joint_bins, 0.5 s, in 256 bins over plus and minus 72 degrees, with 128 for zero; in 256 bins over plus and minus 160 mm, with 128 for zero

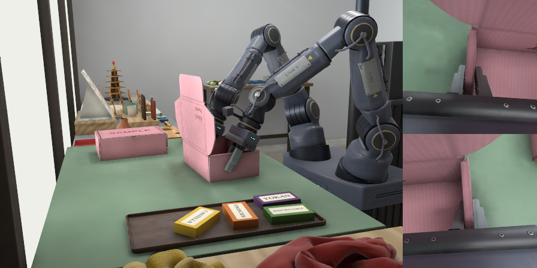R joints -25 31 -10 105 -47 28 51, 542 -117 28, 49 0 -87, 1 -100 0, 9. L joints -25 28 -9 106 -47 29 51, 539 119 41, 50 -1 -87, 1 -100 2, 16. Torso joints 350. Base. Camera 985 1124 377, -33 -92 -21, -94 35 -2

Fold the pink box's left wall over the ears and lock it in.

128 128 128 128 128 128 128 20 130 127 129 128 129 127 127 16 128 128 128 128
